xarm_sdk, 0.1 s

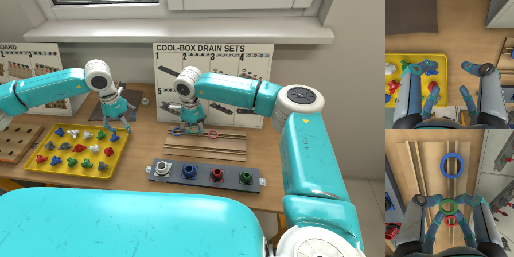R 496 -66 49, 0 -1 -100, 64 -76 1, 32, tips 0 -25 123, 22 0 122, 0 21 122, -23 0 123. L 482 187 85, 0 0 -100, 66 -75 0, 61, tips 0 37 123, 37 0 123, 0 -38 123, -37 0 123. Base. Camera 33 -142 630, 62 11 -78, 8 -99 -8
right.set_servo_cartesian([495.7, -66.2, 49.3, 179.6, 0.1, 40.2])
right.set_gripper_position(219)
right.move_thumb(0.0, -25.4, 122.9)
right.move_index(21.8, 0.0, 122.2)
right.move_middle(0.0, 20.5, 122.1)
right.move_ring(-23.5, 0.0, 123.1)
left.set_servo_cartesian([482.5, 187.3, 85.3, 180.0, 0.3, 41.2])
left.set_gripper_position(414)
left.move_thumb(0.0, 37.2, 122.8)
left.move_index(37.4, 0.0, 122.9)
left.move_middle(0.0, -37.6, 122.8)
left.move_ring(-37.3, 0.0, 122.8)
base.move(0.0, 0.0, 0.0)

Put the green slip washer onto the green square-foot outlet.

right.set_servo_cartesian([461.9, -101.6, 67.8, 179.7, 0.2, 40.1])
right.set_gripper_position(119)
right.move_thumb(0.0, -22.4, 121.9)
right.move_index(16.8, 0.0, 121.2)
right.move_middle(0.0, 16.5, 121.1)
right.move_ring(-17.5, 0.0, 121.1)
left.set_servo_cartesian([482.3, 186.7, 85.5, 180.0, 0.3, 41.2])
left.set_gripper_position(416)
left.move_thumb(0.0, 37.3, 122.8)
left.move_index(37.1, 0.0, 122.8)
left.move_middle(0.0, -37.1, 122.7)
left.move_ring(-37.0, 0.0, 122.8)
